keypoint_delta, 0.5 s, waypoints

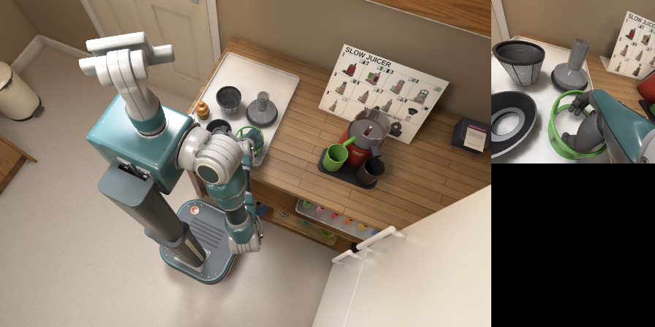R 1 1305 650, -24 95 22, 69 1 73, 41, tips 15 19 124, 24 75 125, 6 75 125, -10 40 66, -21 39 60. Base. Camera 2151, 0 92 39, 100 0 0

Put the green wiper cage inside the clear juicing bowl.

R500500500467499466533500535t501474499i500520500m500526500r500500500l501500499 B500500500
